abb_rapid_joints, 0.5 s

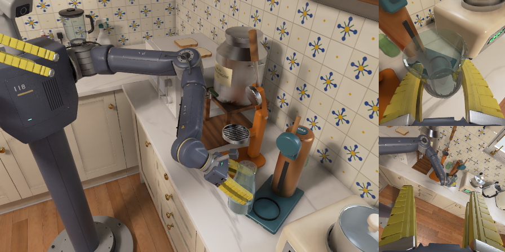R joints 100 37 -37 103 -103 105 -40, 495 -104 605, 25 79 -55, 96 -15 23, 110. L joints 98 26 -119 86 65 -89 -45, 825 268 143, 73 43 -53, 51 -86 0, 77. Camera 1059 -328 849, -51 62 -60, 77 64 2
T_ROB_R: MoveAbsJ [100.1,36.7,-37.5,103.1,-102.5,105.0,-40.0], vmax, fine, tool0;
T_ROB_R: g_MoveTo 110.1;
T_ROB_L: MoveAbsJ [98.3,26.1,-119.1,85.9,64.7,-88.5,-44.7], vmax, fine, tool0;
T_ROB_L: g_MoveTo 77.4;

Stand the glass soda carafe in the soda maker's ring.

T_ROB_R: MoveAbsJ [100.1,36.7,-37.4,103.1,-102.5,104.9,-40.0], vmax, fine, tool0;
T_ROB_L: MoveAbsJ [94.8,20.6,-118.5,62.9,68.0,-81.8,-54.0], vmax, fine, tool0;
T_ROB_L: g_MoveTo 63.4;
